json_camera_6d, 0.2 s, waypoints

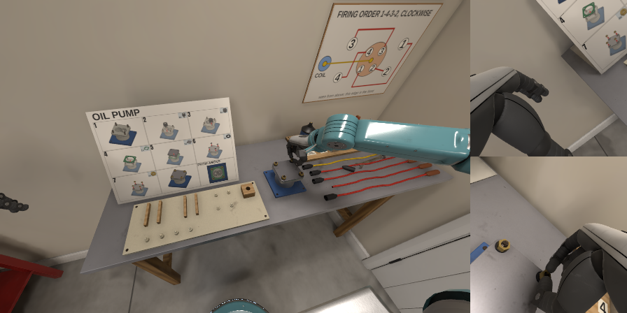R 212 15 580, 1 72 69, -21 -68 71, 2, tips 17 34 106, 18 58 108, 7 45 62. L -473 154 313, 0 71 70, 25 68 -69, 96, tips 15 12 123, 21 -106 124, 4 -106 125. Base. Head -14 44. Camera 480, 0 -71 -70
{"right": {"position": [0.212, 0.015, 0.580], "rotation": [-0.979, 0.147, -0.145, -0.206, -0.678, 0.706], "gripper": 0.002, "thumb": [0.017, 0.034, 0.106], "index": [0.018, 0.058, 0.108], "middle": [0.007, 0.045, 0.062]}, "left": {"position": [-0.473, 0.154, 0.313], "rotation": [0.969, -0.173, 0.176, 0.247, 0.678, -0.692], "gripper": 0.096, "thumb": [0.015, 0.012, 0.123], "index": [0.021, -0.106, 0.124], "middle": [0.004, -0.106, 0.125]}, "base": [0.000, 0.000, 0.000], "head": [-0.249, 0.775]}

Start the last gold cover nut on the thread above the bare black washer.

{"right": {"position": [0.213, 0.016, 0.580], "rotation": [-0.956, -0.204, 0.213, 0.295, -0.665, 0.686], "gripper": 0.000, "thumb": [0.017, 0.040, 0.103], "index": [0.020, 0.051, 0.104], "middle": [0.007, 0.045, 0.062]}, "left": {"position": [-0.473, 0.154, 0.313], "rotation": [0.969, -0.173, 0.176, 0.247, 0.678, -0.692], "gripper": 0.096, "thumb": [0.015, 0.012, 0.123], "index": [0.021, -0.106, 0.124], "middle": [0.004, -0.106, 0.125]}, "base": [0.000, 0.000, 0.000], "head": [-0.248, 0.776]}
